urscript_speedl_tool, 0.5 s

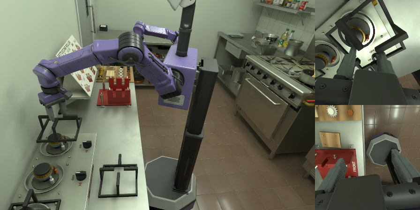R -100 524 1445, 0 100 0, 95 0 32, 94. L -391 546 687, 0 100 0, 59 0 81, 44. Base. Camera 771, 5 55 83, 100 -9 0

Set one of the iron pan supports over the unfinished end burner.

speedl(in_tool([0.000, 0.000, 0.000, 0.00, 0.00, 0.00]), a=5) # right
rq_move(0) # right
speedl(in_tool([-0.003, -0.042, 0.085, 0.00, 0.00, 0.00]), a=5) # left
rq_move(162) # left
set_base([0.000, 0.000, 0.000])
